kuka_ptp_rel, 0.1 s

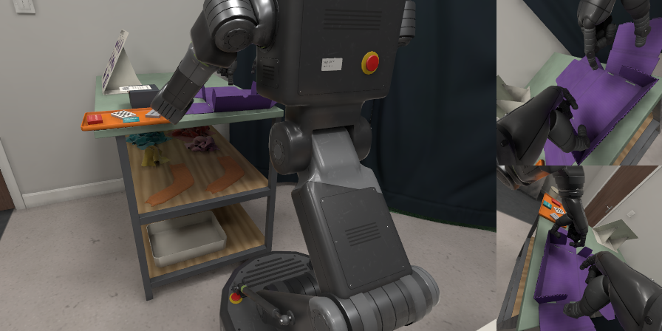R joints 76 46 -69 109 81 -56 -5, 483 -79 960, 12 11 -99, 43 89 15, 53, tips 16 0 124, 15 94 126, 6 43 74, -10 40 66, -22 39 59. L joints 46 20 -40 119 26 -99 33, 475 67 924, 7 0 -100, -95 31 -7, 20, tips 16 -22 107, 17 -71 108, 6 -44 72, -10 -40 63, -22 -39 57. Torso joints 267. Base. Camera -611 444 1148, 83 -35 -44, -38 -93 2

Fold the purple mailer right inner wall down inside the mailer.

R: PTP_REL {A1 0.19, A2 -5.09, A3 -1.14, A4 -6.66, A5 1.94, A6 -1.67, A7 -5.31}
R: GRIP(54.6)
L: PTP_REL {A1 2.30, A2 1.28, A3 1.78, A4 -4.59, A5 6.53, A6 3.85, A7 -8.52}
L: GRIP(20.6)
L: SET_ring({ring_x 0.0, ring_y 0.3, ring_z 1.1})
